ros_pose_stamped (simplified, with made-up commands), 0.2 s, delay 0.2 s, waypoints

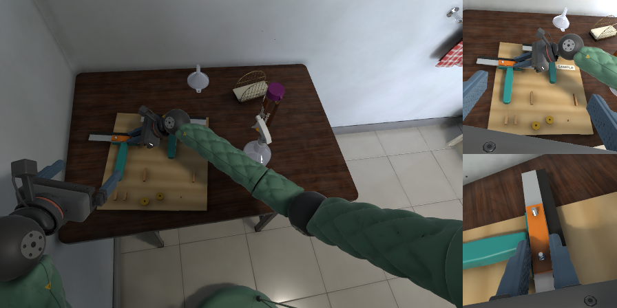R 874 12 44, 45 69 -57, 84 -54 0, 21. L 627 141 365, 62 -54 -57, -65 -76 0, 110. Base. Camera 307 61 906, 34 -34 -88, -53 -84 12
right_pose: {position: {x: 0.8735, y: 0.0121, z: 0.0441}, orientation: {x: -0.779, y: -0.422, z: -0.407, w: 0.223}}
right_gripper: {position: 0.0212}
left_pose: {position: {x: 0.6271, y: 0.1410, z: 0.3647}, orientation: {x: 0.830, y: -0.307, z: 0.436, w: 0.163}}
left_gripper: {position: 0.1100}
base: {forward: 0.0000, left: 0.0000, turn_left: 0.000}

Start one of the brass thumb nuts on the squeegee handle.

right_pose: {position: {x: 0.8737, y: 0.0121, z: 0.0453}, orientation: {x: -0.778, y: -0.427, z: -0.403, w: 0.222}}
right_gripper: {position: 0.0322}
left_pose: {position: {x: 0.6271, y: 0.1409, z: 0.3648}, orientation: {x: 0.830, y: -0.307, z: 0.436, w: 0.163}}
base: {forward: -0.0001, left: 0.0000, turn_left: 0.000}
